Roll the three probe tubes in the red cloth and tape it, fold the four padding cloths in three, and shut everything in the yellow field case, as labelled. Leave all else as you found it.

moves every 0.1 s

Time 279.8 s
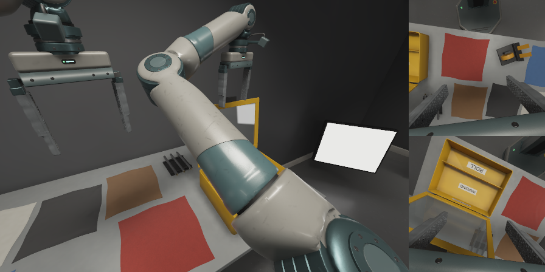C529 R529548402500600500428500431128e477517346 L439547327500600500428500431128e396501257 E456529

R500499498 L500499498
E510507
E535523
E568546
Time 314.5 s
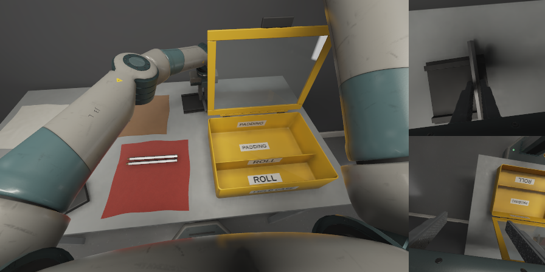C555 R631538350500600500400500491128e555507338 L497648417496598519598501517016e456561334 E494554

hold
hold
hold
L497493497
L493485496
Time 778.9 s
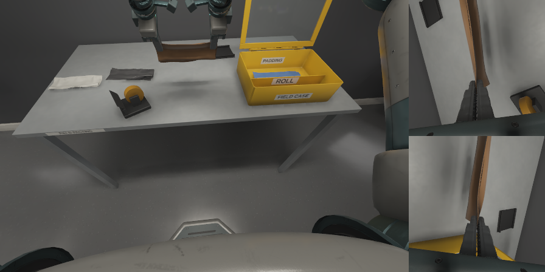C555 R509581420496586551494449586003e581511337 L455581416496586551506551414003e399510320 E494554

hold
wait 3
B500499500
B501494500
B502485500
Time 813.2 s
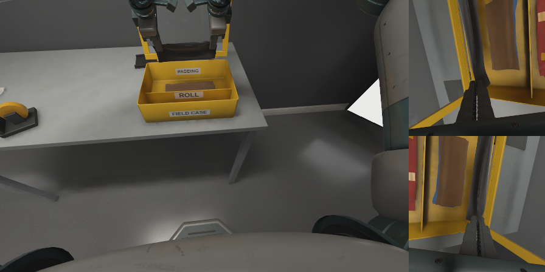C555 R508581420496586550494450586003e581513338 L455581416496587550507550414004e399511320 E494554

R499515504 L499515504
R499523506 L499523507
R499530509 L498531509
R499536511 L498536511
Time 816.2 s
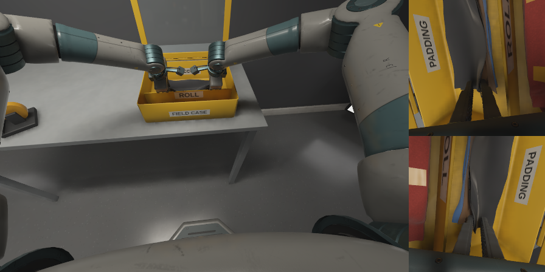C555 R509627414496585553494447585016e582536344 L455627410496585553507553416017e397533326 E494554

R500493500 L500493501
R500493497 L501493497500500500504
R501491491 L501491491
R502488485501500500504 L502488485
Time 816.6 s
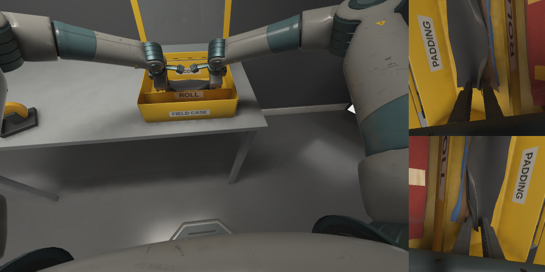C555 R509625414496585553494447585018e582534343 L455625410496585553507553416021e397532326 E494554

R502484481500500500500 L502485481499500500500
R502481480498500500500 L502482479498500500504
R502479481496500500500 L502479481496500500500
R501479483495500500503 L502478483495500500500e499482495
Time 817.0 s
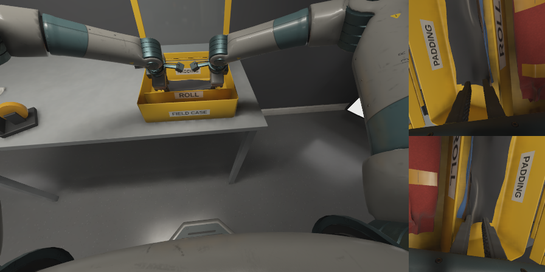C555 R510620409496586552494448585022e585531342 L456620405496585552507552415025e394528324 E494554

R501480487495500500500 L502480487494500500500
R501483490496500500500 L501483490
R501487492495500499500 L500487493495500500500
R501489493494500499507 L500488494494500499507
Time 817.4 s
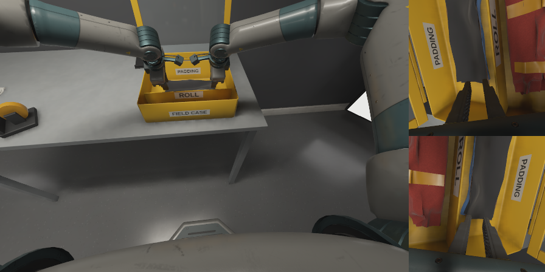C555 R510615406496588548494452587025e586527341 L456615401496588548507548412025e394523323 E494554

R501485492490500499500e494490499 L500485492490500499500
R502479489485500499505 L501480489485500499505
R502472488481500498500 L501473487481500498500
R501467488478499498505 L502467486478500498505
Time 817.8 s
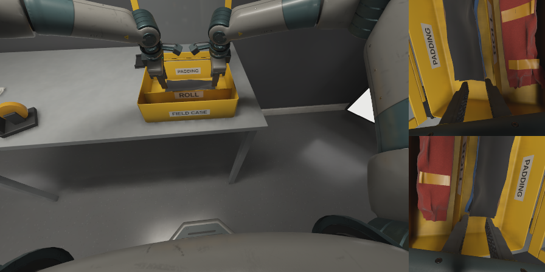C555 R511609403497593535493465593037e585523340 L456609399497594535507535407037e396521323 E494554

R500465490477499498500 L502465487477499498500
R499464491477498498500 L502464488477499498500
R500469492480499498500 L503468490480499498500
R499475493485499499500 L502474492485499498500
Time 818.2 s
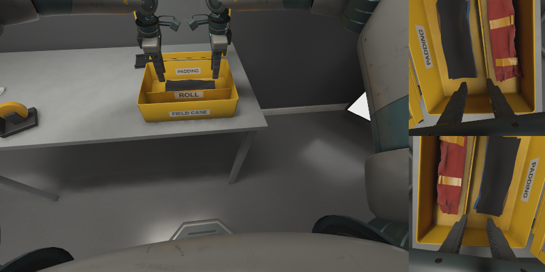C555 R511599400499599512491488599042e579521341 L456599395498599512509512401042e401519324 E494554

R500483494491499499500 L502483494491499499500
L500491496495500500503
R500495498498500500500 L500495497498500500500
L500498498
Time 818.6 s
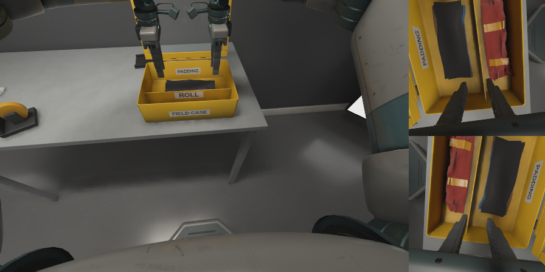C555 R511595399500600504490496599042e576520341 L457595394499600503509503400042e404519325 E494554

hold
hold
hold
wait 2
B500503500
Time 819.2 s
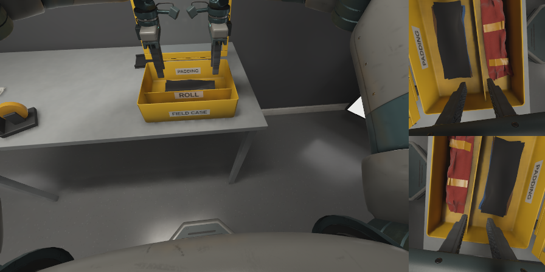C555 R511595399499600503491497600042e576521341 L457595394500600503509503400045e404519325 E494554

B501507500
B501513500
B502517500
B502522500
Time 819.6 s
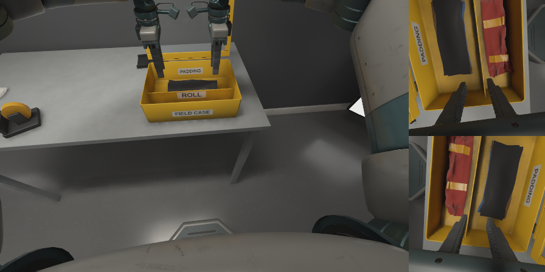C555 R510595399499600503491497600042e575521341 L457595394499600503509503400045e403519325 E494554

R499499498 B503526500
B503531500
B503535500
B503540500
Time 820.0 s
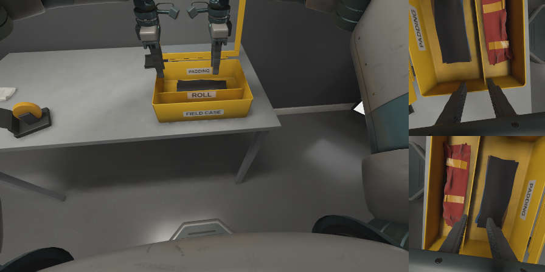C555 R511595399499600503491497600042e576521341 L457595394499600503509503400045e403519325 E494554

B504544499
B505548499
B505551500
B505554500
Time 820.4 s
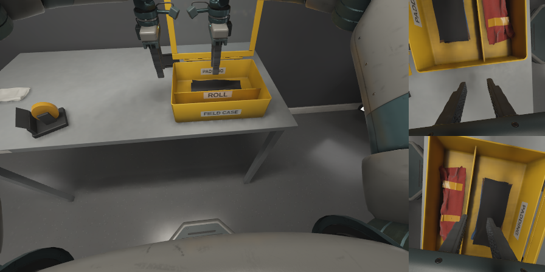C555 R511595399499600503491496600042e573521342 L457595394499600503509503400045e401519325 E494554

B506558500
B506562500
B506565500
B506567500
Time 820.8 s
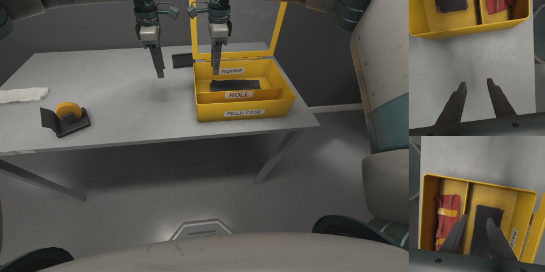C555 R511595399499600503491497600042e576521341 L457595394499600503509503400045e404519325 E494554

B507569500
B507572499
B507574499
B507575500
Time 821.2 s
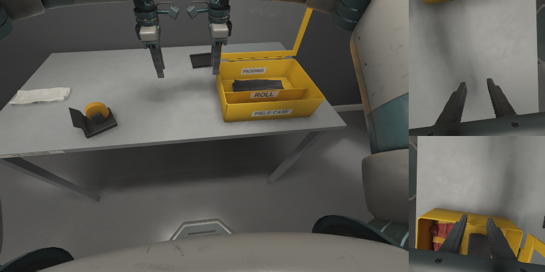C555 R511595399499600503491497600042e572521341 L457595394499600503509503400045e400519325 E494554

B507576500
B508578500
B508579499
B508579500
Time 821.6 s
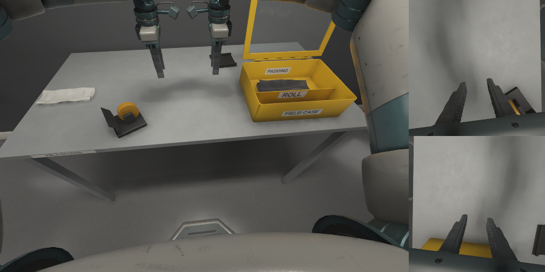C555 R511595399499600503491496600042e576521342 L457595394499600503509503400045e404519325 E494554

B507580500
B507580500
B507579499
B508578500
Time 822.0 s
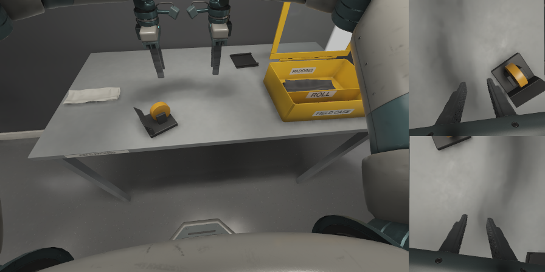C555 R511595399499600503491497600042e576521342 L457595394500600503509503400045e404519325 E494554

B508577500
B507576499
B507575499
B507573500
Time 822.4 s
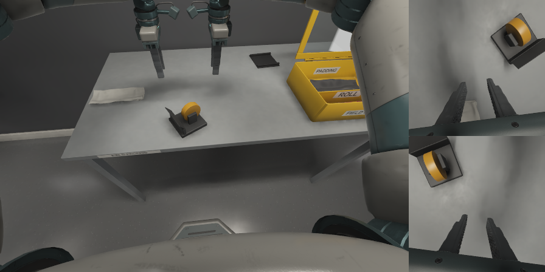C555 R511595399499600503491497600042e576521341 L457595394500600503509503400045e404519325 E494554

B507571500
B506568500
R501499499 B506566500
B506563500
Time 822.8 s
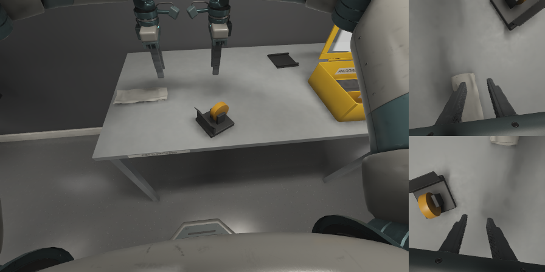C555 R511595399500600503491497600042e573521341 L457595394500600503509503400045e401519325 E494554

B506560499
B506557499
B505553500
B505550500
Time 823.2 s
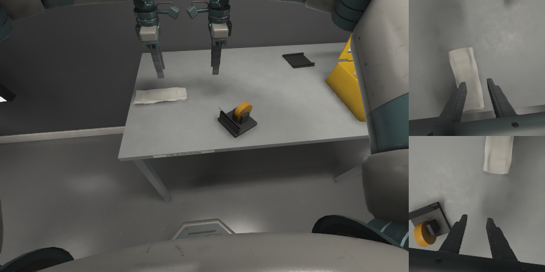C555 R511595399500600503491497600042e576521341 L457595394500600503509503400045e404519325 E494554

B504546500
B504542500
B503537500
B503533500
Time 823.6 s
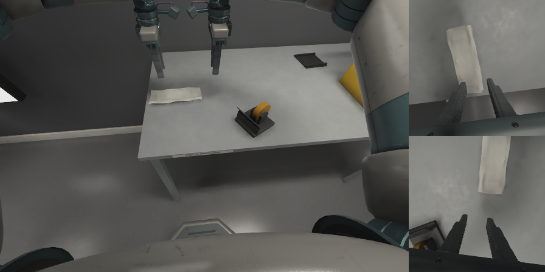C555 R511595399500600503491497600042e577521341 L457595394500600503509503400045e404519325 E494554

B503529500
B503524500
B502519500
B501515500
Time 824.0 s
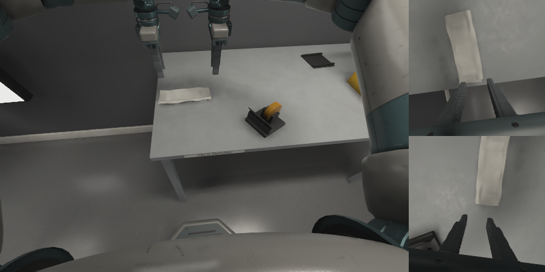C555 R511595399500600503491497600042e577521341 L457595394500600503509503400045e404519325 E494554

B501510500
B501505499
hold
hold
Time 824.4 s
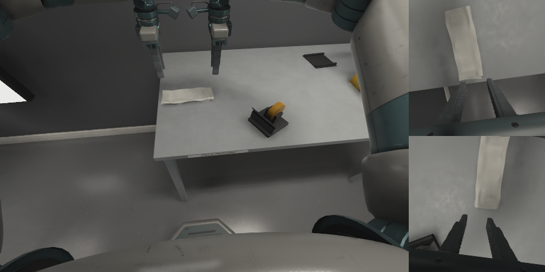C555 R511595399500600503491497600042e576521341 L457595394500600503509503400045e404519325 E494554

hold
hold
hold
R499504499 L498504498
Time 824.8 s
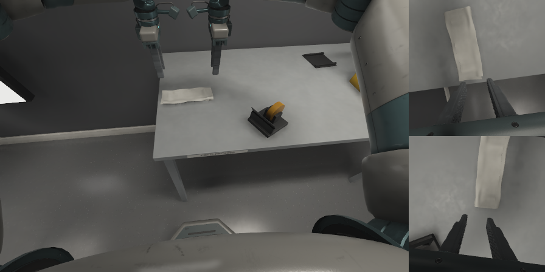C555 R511595399499600503491497600042e576521341 L457595394499600503509503400045e404519325 E494554

R497511499499500500500 L497511498499500500497
R495524499498499500500 L495524498498499500500
R492535499496499499500 L493536498496499499500
R492546499495499499500 L492547498495499499500
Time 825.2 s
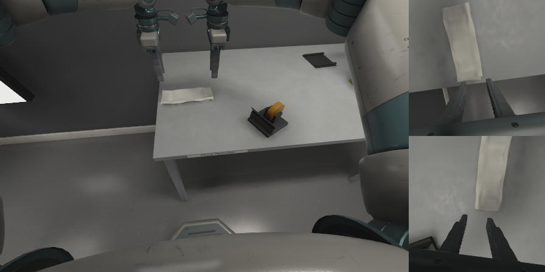C555 R509600399499600502490498600042e574524343 L455600394500600501510502400042e403522326 E494554

R492554499495499499500 L493554497495499499500
R495558499495499499500 L495557498495499499500
R498559499496499499500 L498558498496500500500
R500556498496500500500 L499556498496500500500
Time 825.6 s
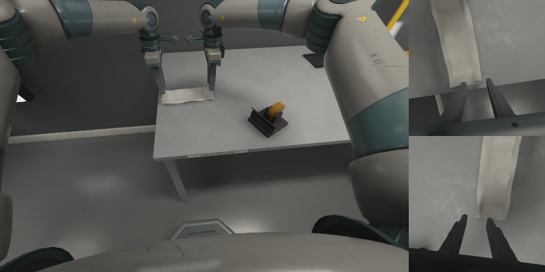C555 R508615399501600496489504599042e570535346 L454615394501600496511496401042e404533329 E494554

R501551498 L500552498
R501541498 L500541498e509525506
R500529498500500500500 L500529498
R500516499 L500516499
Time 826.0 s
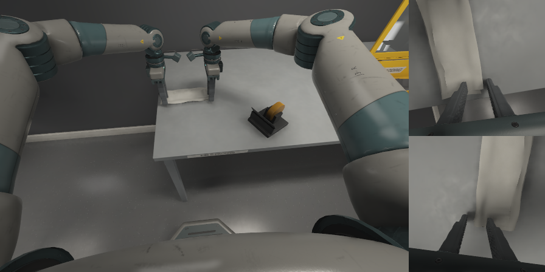C555 R508632399501600493490507599042e568544346 L454632393501600493511493401042e406541330 E494554

hold
R500502499
hold
hold
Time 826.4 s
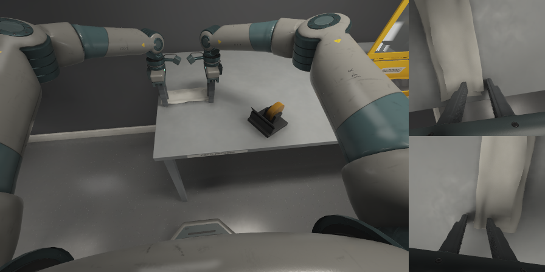C555 R507634400501600494490506599042e567545347 L454634394501600494511494401042e406542331 E494554

B496499500
B486497500
B471494500
B457491500
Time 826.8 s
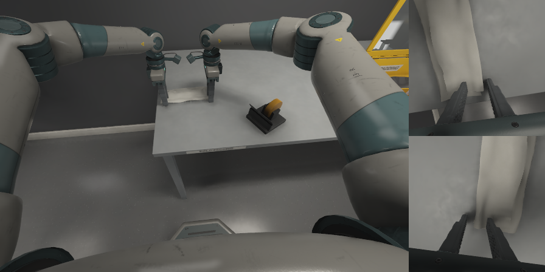C555 R508634399501600494490506599042e568545345 L454634394501600494511494401042e406541329 E494554

B446488500
B441486500
B441486500
B445488500
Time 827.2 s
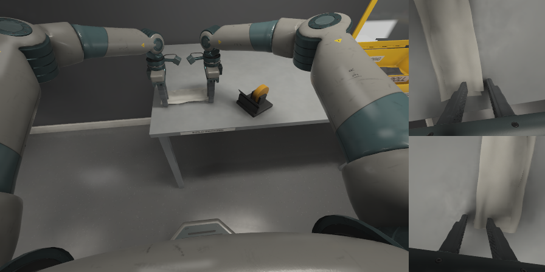C555 R507634400501600494489506599042e568545347 L453634394500600494511494401042e405542331 E494554

L500502500 B454490501
B467493501
B482496500
hold
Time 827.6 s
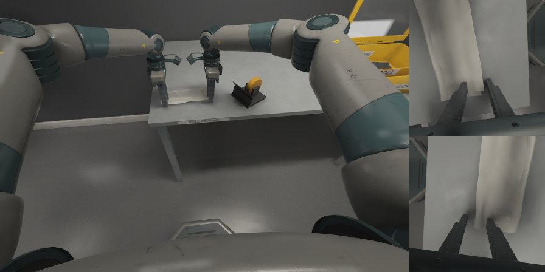C555 R507634401501600494489506599042e567546349 L453634395500600494511494401042e406543333 E494554

hold
hold
hold
hold
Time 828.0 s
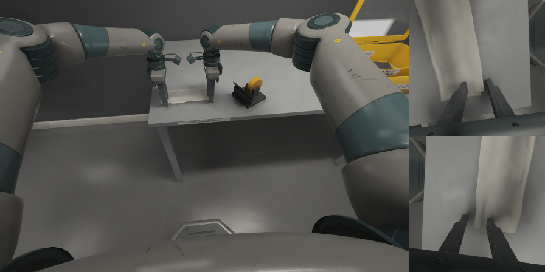C555 R507634400501600494489506599042e567545347 L454634394500600494511494401042e406542331 E494554

hold
R500499497500500500500 L500499497500500500500
R501499493500500500503 L501499493500500500503
R502499486 L501499487
R503500479500500500505 L502500480500500500503
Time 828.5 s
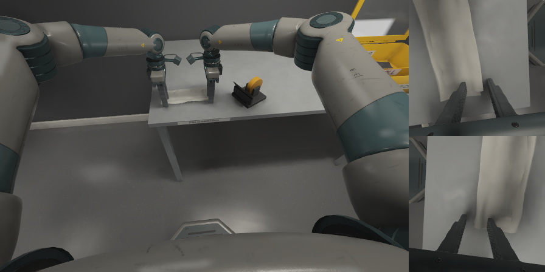C555 R507634398501600495489505599045e569545347 L454634393500600495511495401045e405541330 E494554

R504500473 L502500473
R504500469500500500503 L503500469500501500504
R504500466 L504500467
R504500465499501500503 L503500466499501500503
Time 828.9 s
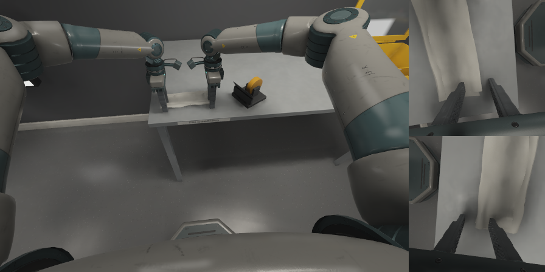C555 R508634392501600495489505599052e575542346 L455634386500600495510495401052e399539328 E494554

R504500464 L504500465
R504500465 L503500465499500499500
R504500467 L503501468
R504500470499500500503 L503501471500500500503
